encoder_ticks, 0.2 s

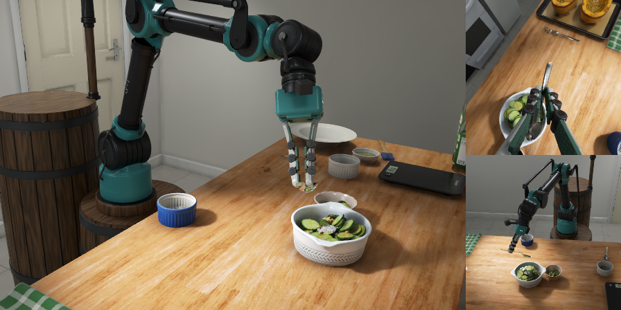R joints 16 22 93 -19 67 -118, 922 -328 187, 29 -39 -87, -94 -31 -17, 9. Camera 1191 -1053 499, -47 82 -34, 86 51 4
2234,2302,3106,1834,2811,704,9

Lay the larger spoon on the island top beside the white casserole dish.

2282,2361,3097,1965,2936,606,0
